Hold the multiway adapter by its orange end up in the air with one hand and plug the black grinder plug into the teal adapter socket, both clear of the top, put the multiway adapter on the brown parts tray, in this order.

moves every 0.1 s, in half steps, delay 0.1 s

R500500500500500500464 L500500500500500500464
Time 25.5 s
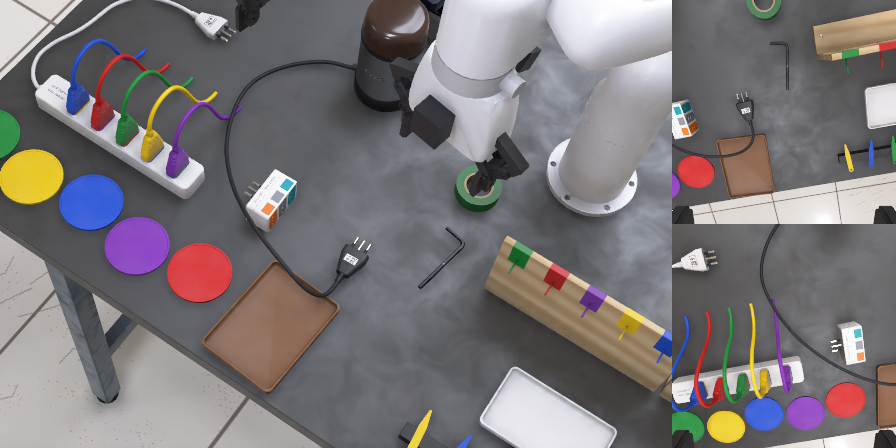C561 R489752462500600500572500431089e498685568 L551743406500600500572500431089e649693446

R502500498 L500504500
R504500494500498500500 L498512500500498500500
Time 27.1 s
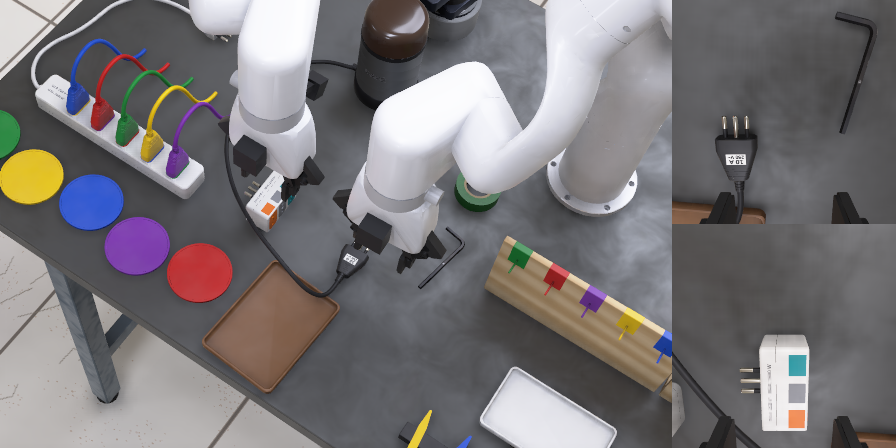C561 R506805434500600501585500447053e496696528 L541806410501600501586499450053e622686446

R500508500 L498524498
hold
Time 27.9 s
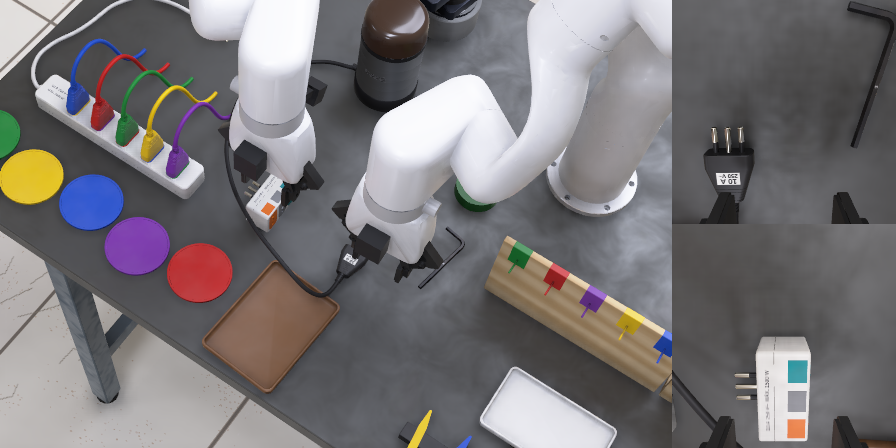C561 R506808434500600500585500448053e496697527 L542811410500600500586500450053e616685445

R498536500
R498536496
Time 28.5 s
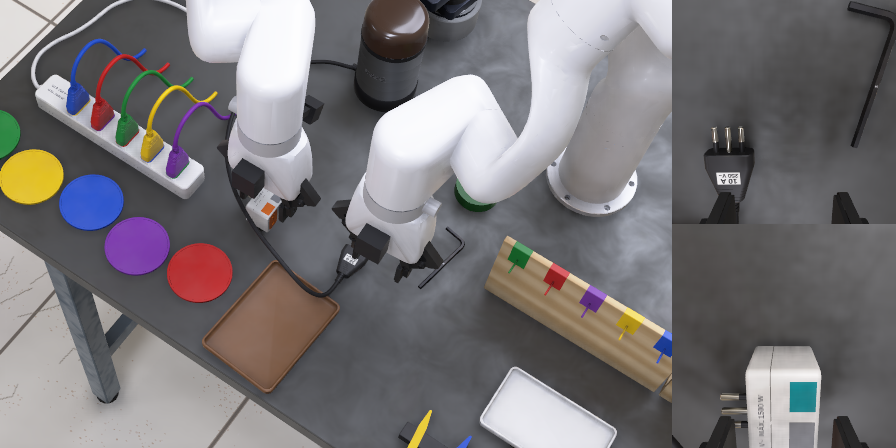C561 R505816433500600500585500448053e495700522 L542811410500600500586500450053e616685445

R490506486
hold
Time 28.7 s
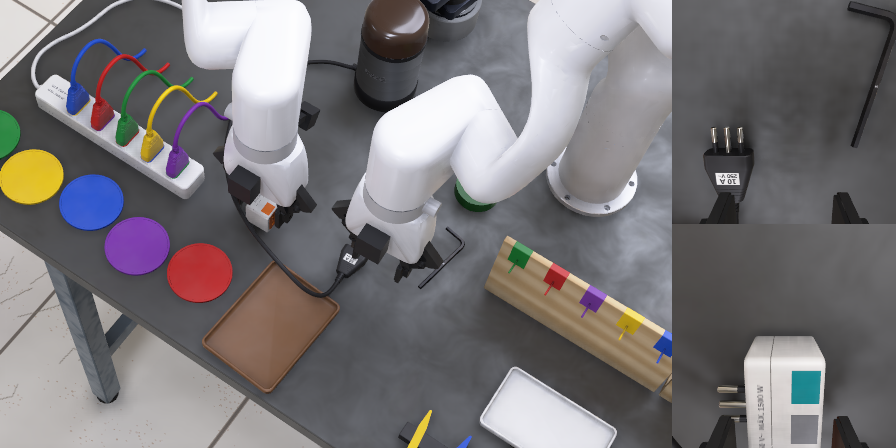C561 R504817431500600500585500448053e495701521 L542811410500600500586500450053e616685445

hold
hold
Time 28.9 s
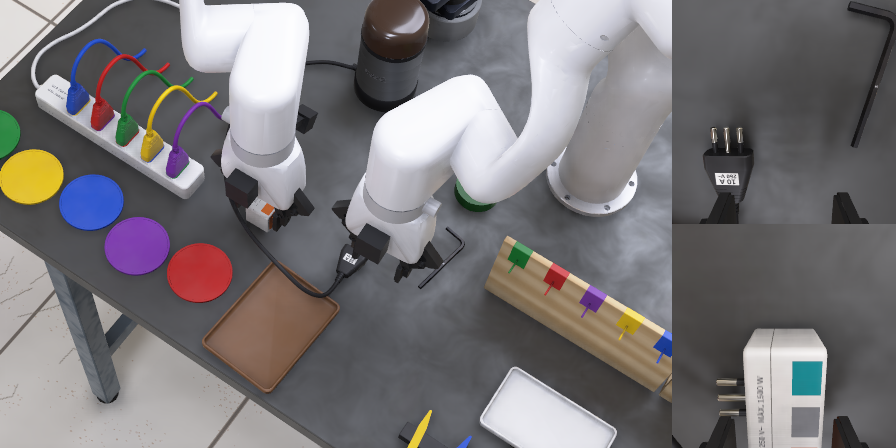C561 R503818430500600500585500448053e495702520 L542811410500600500586500450053e616685445

R500500500500500500462
hold
hold
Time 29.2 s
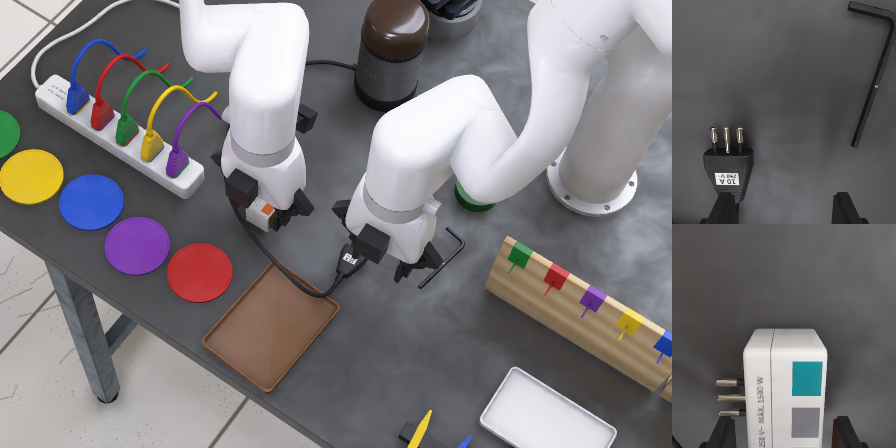C561 R503818430500600500585500448053e495702520 L542811410500600500586500450053e616685445

hold
hold
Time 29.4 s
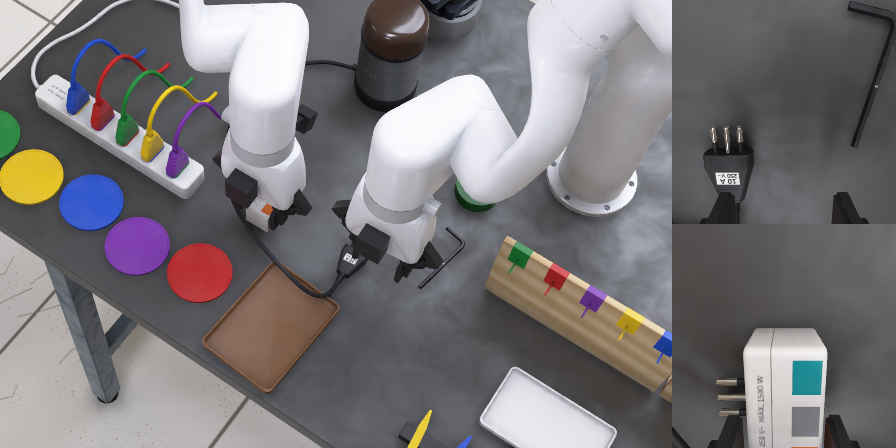C561 R503818430500600500585500448041e495702520 L542811410500600500586500450053e616685445

hold
hold
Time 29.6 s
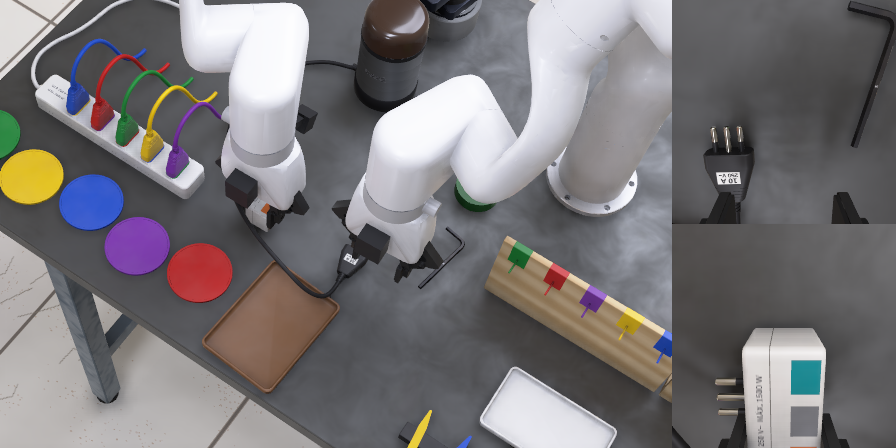C561 R503818430500600500585500448035e495702520 L542811410500600500586500450053e616685445

hold
hold
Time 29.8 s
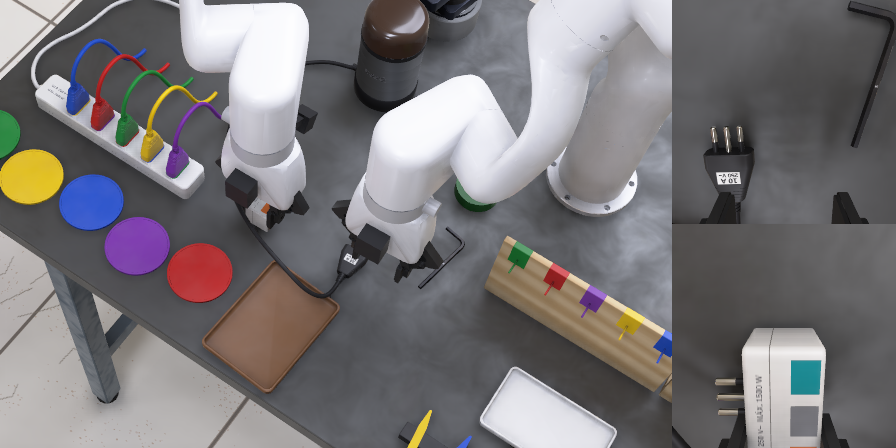C561 R503818430500600500585500448035e495702520 L542811410500600500586500450053e616685445

hold
R502492502
R502482504
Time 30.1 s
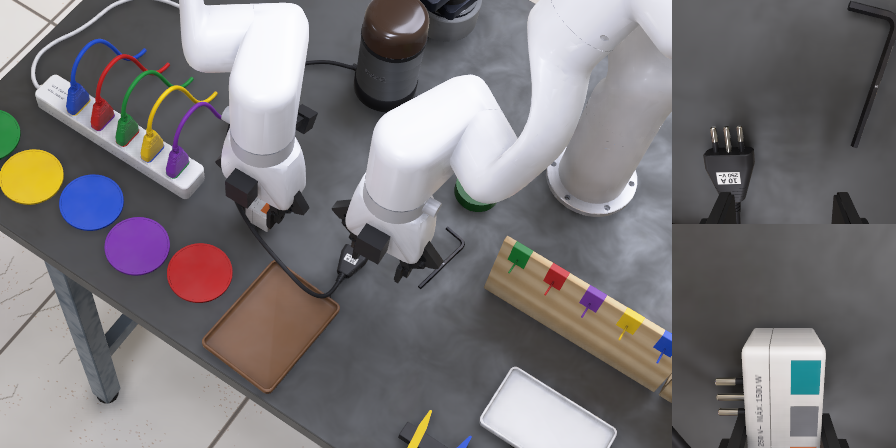C561 R503818430500600500585500448034e495702520 L542811410500600500586500450053e616685445

R506458506
R506438508
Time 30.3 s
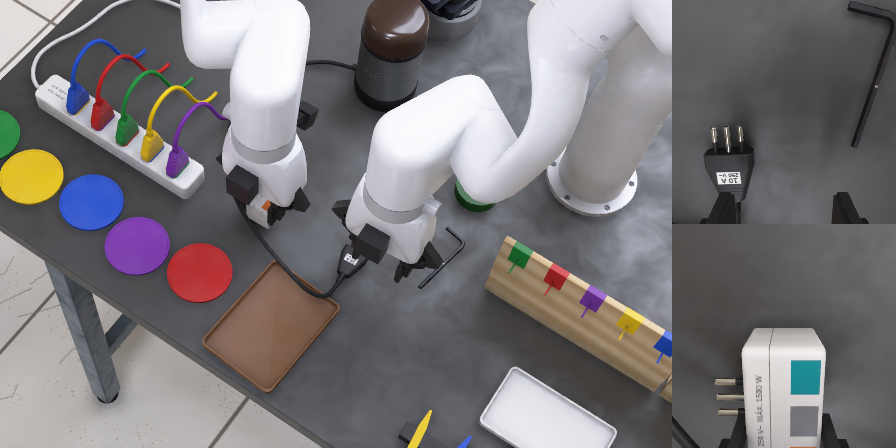C561 R504815431500600500585500448034e495701521 L542811410500600500586500450053e616685445

R504422508
R500418506500504498500e508474540
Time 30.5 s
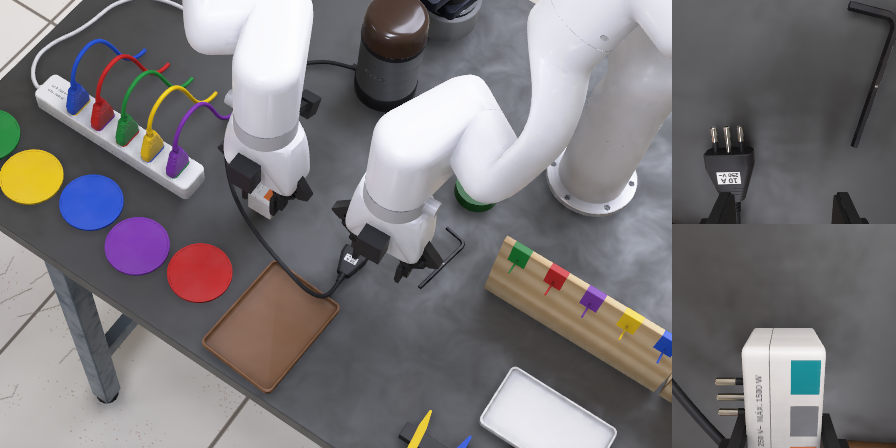C561 R504811432500600500585500448034e495699524 L542811410500600500586500450053e616685445

R492422506496516492500
R486432508492530484500
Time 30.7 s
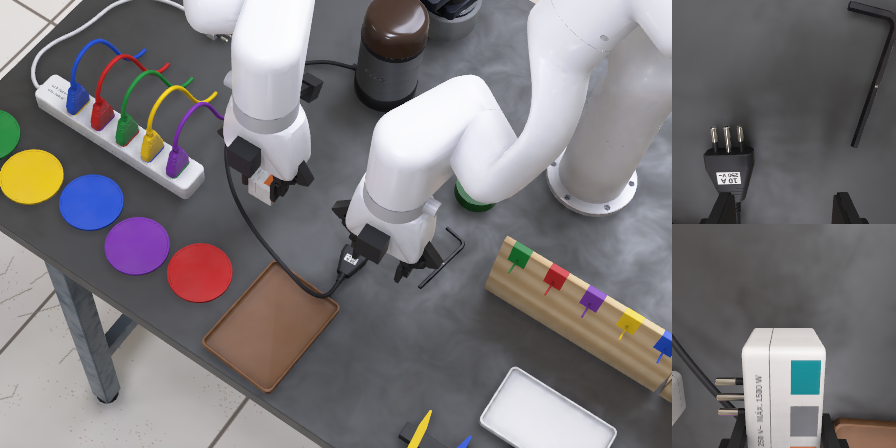C561 R504803432500600499585499447034e496696528 L542811410500600500586500450053e616685445

R476454514488550474500 L496500502
R474476516488562464500 L492500504500498500500
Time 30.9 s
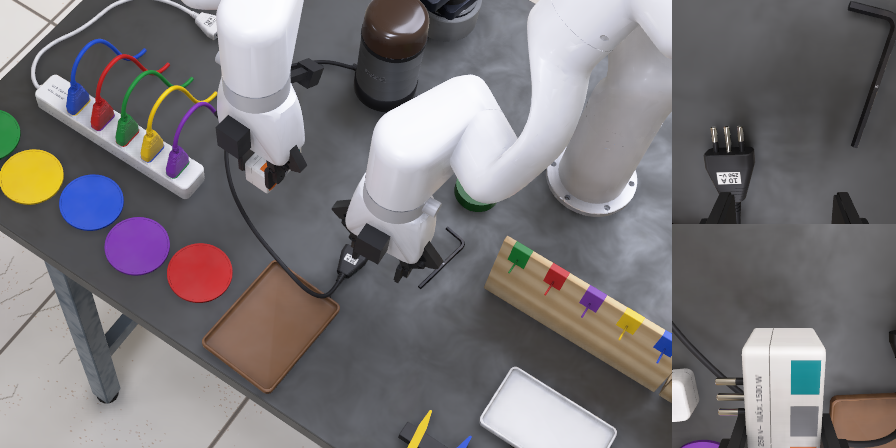C561 R503795433506600495577492437034e496693533 L542811410500600500586500450053e616685445

R472492520488572456500 L480500510
R470496516490572452500 L472500516
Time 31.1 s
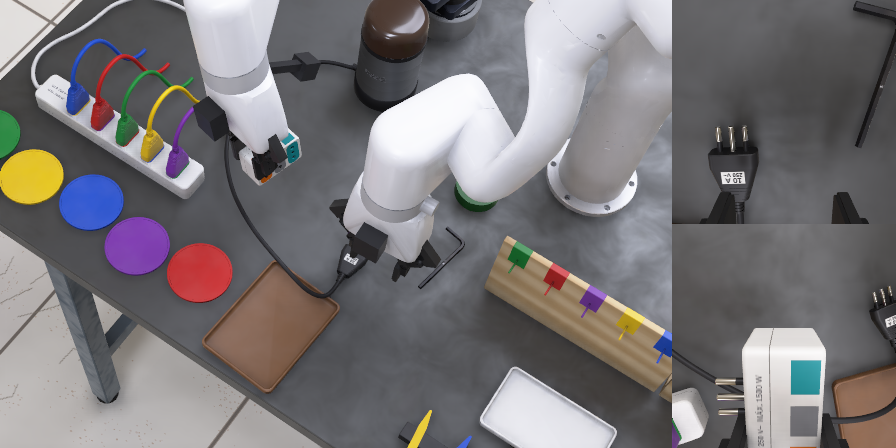C561 R500793435517598489560481422034e494691538 L541811411500600500587500450053e615685446

R474500516494572450500 L464500522
R482500510500570446500 L464502520500498500500
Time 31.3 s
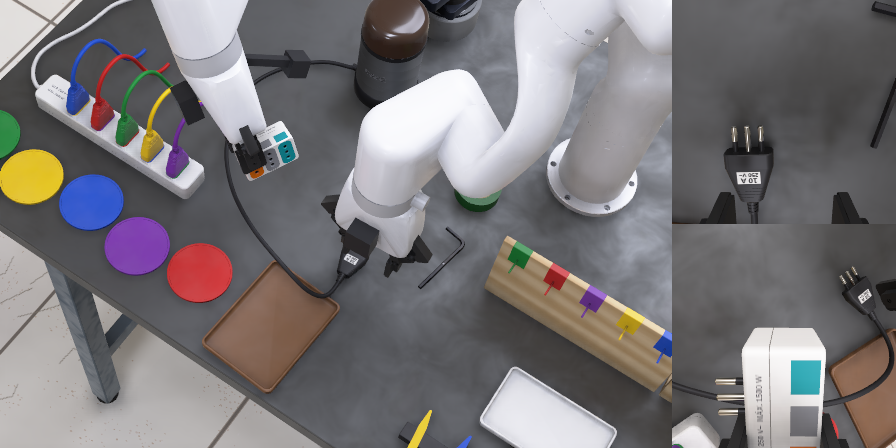C561 R497793437529594480535470411034e493690542 L538811413500600500587500450053e613685446

R492498504504566444500 L474510516
R498498500508564442500 L484520510
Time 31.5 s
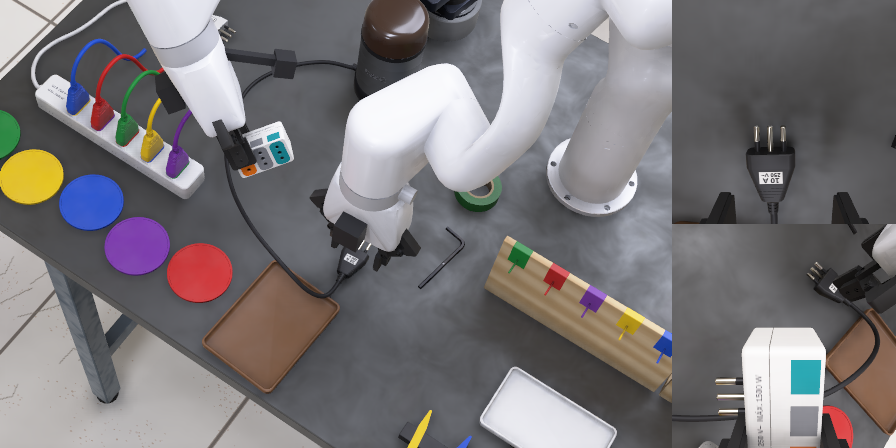C561 R496793437540588472508467406034e492689544 L534812415500600500587500451053e610685446

R502498500512560442500 L494532504
R502498498518558446500 L498542502
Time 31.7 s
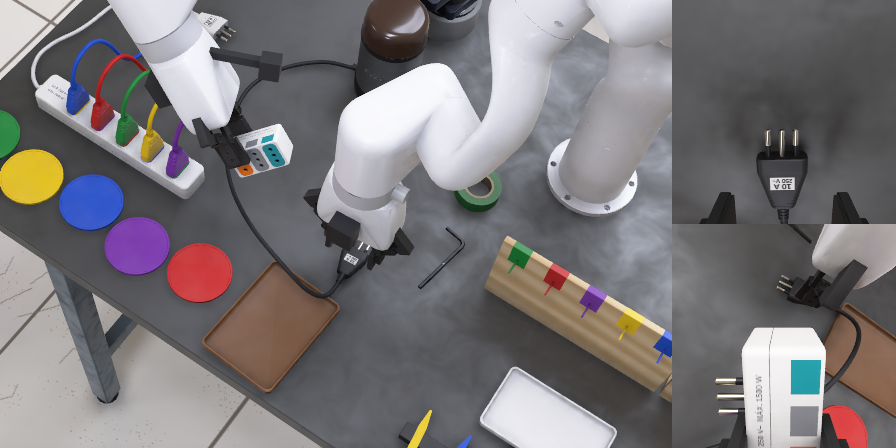C561 R496793437549580465482471406034e491689544 L533814415500600500587500451053e607686447

R500498498524552456500 L502546500
R502500500528546466500 L502542500
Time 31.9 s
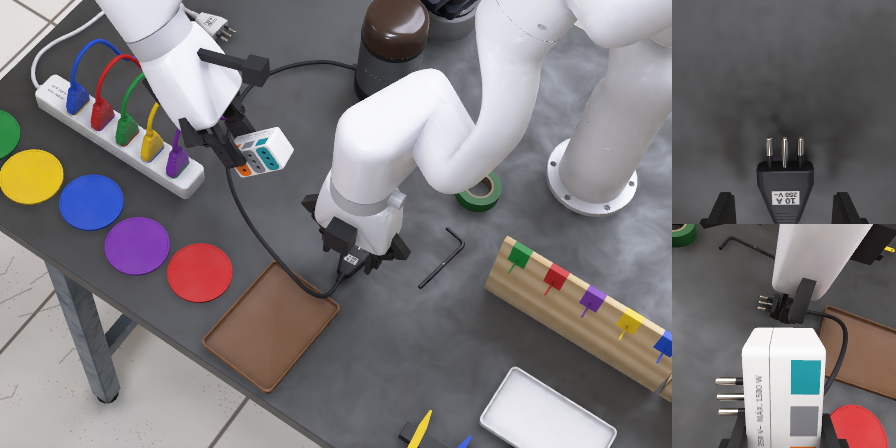C561 R496792437556573460460482410034e490689544 L533818416501600500587500451053e603686448

R500498500522532478500 L500530498
R500500500514518488500 L500516500500500502462
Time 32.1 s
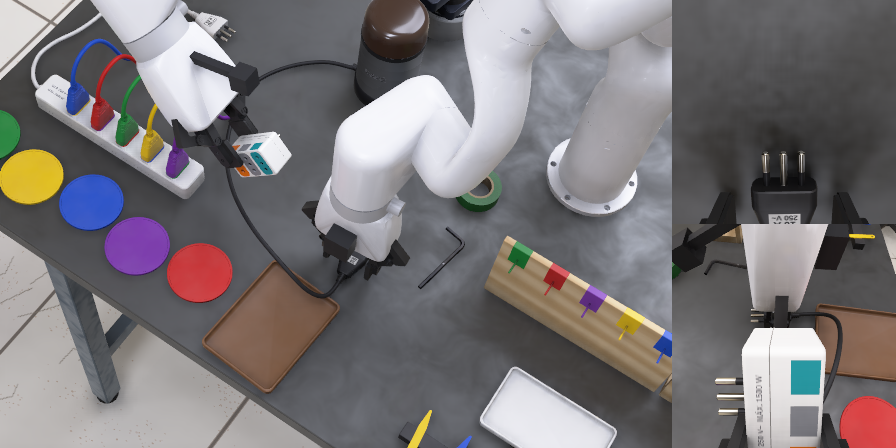C561 R496792437557571459446495416034e490689543 L533822416501600500587500451053e598687448

L500506500
hold
